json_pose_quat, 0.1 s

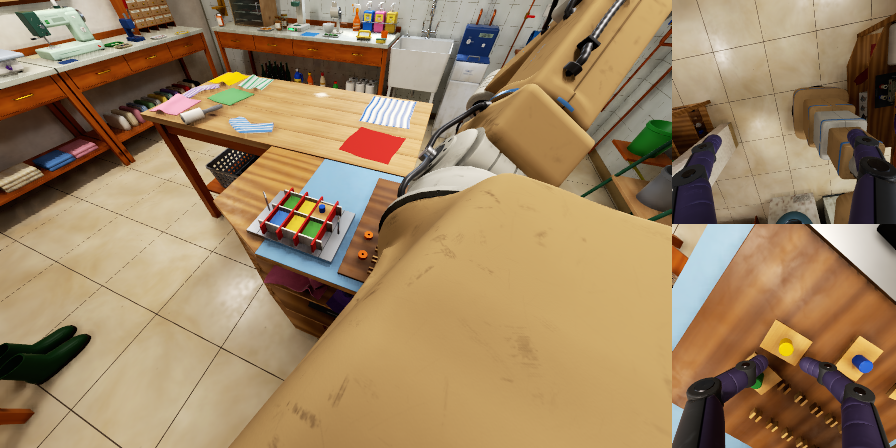R 19 -666 83, 0 0 -100, -72 69 0, 32, tips 0 -25 146, 0 24 146. L 330 335 340, 0 0 -100, 0 -100 0, 126, tips 0 75 146, 0 -74 147. Base. Head -60 50. Camera 53 -68 566, 32 -55 -77, -87 -50 0
{"right": {"position": [0.019, -0.666, 0.083], "rotation": [0.000, -0.393, 0.920, 0.002], "gripper": 0.032, "thumb": [0.000, -0.025, 0.146], "index": [0.000, 0.024, 0.146]}, "left": {"position": [0.330, 0.335, 0.340], "rotation": [0.000, 1.000, 0.000, -0.001], "gripper": 0.126, "thumb": [0.000, 0.075, 0.146], "index": [0.000, -0.074, 0.147]}, "base": [0.000, 0.000, 0.000], "head": [-1.045, 0.874]}

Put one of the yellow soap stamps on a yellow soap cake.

{"right": {"position": [0.017, -0.665, 0.062]}}
